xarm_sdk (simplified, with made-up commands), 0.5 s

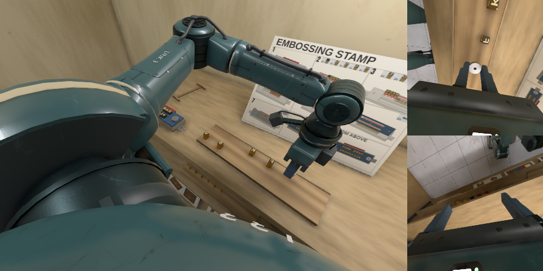R 260 -404 257, 0 0 -100, 0 100 0, 110. L 408 89 64, 0 0 -100, 100 5 0, 26. Base. Head 49 47. Camera 81 61 442, 45 52 -73, 76 -65 0
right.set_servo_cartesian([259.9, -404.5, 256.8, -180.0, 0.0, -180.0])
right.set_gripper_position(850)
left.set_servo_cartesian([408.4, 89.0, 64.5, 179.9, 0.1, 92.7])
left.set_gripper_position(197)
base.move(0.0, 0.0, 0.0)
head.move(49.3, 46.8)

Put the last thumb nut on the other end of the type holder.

right.set_servo_cartesian([259.9, -404.4, 257.0, -180.0, 0.0, -180.0])
left.set_servo_cartesian([394.8, 150.6, 84.3, 179.8, 0.2, 113.3])
left.set_gripper_position(2)
base.move(-0.1, 0.1, 0.0)
